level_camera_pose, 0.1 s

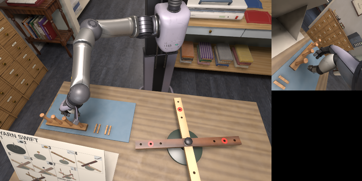R -312 595 281, 1 100 0, -98 1 18, 33, tips 13 16 104, 20 62 105, 5 62 105, -9 34 56. Base. Camera 756, -4 83 56, 100 5 0
R422649320501600500402501518033t500500500i500500500m500500500r500500500 B500500500

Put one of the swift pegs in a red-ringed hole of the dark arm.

R421652319500600500402500518033i499500500
